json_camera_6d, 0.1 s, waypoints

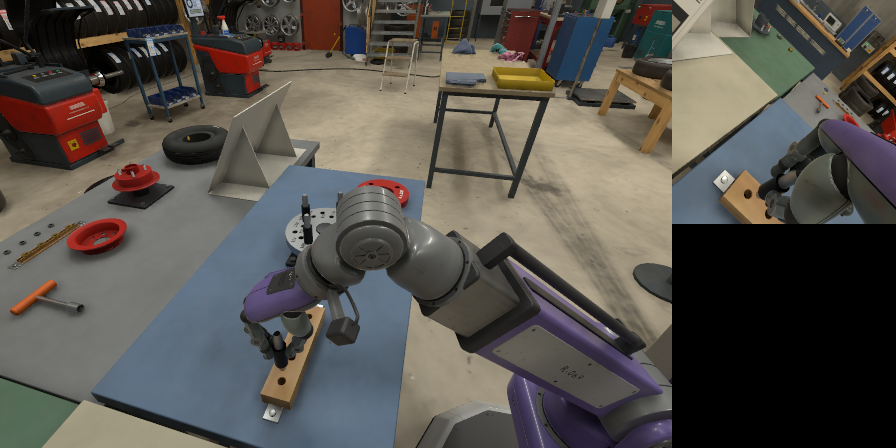R -77 167 447, 1 81 58, -99 -8 12, 12, tips 15 32 122, 24 60 122, 6 59 122, -8 29 69, -17 31 60. Camera 492, -1 -81 -59
{"arm": {"position": [-0.077, 0.167, 0.447], "rotation": [-0.148, 0.579, -0.802, -0.989, -0.081, 0.125], "gripper": 0.012, "thumb": [0.015, 0.032, 0.122], "index": [0.024, 0.060, 0.122], "middle": [0.006, 0.059, 0.122], "ring": [-0.008, 0.029, 0.069], "little": [-0.017, 0.031, 0.060]}}

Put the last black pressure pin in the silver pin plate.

{"arm": {"position": [-0.048, 0.087, 0.494], "rotation": [-0.153, 0.583, -0.798, -0.988, -0.084, 0.128], "gripper": 0.000, "thumb": [0.016, 0.040, 0.119], "index": [0.023, 0.055, 0.121], "middle": [0.006, 0.054, 0.121], "ring": [-0.008, 0.029, 0.064], "little": [-0.017, 0.031, 0.058]}}
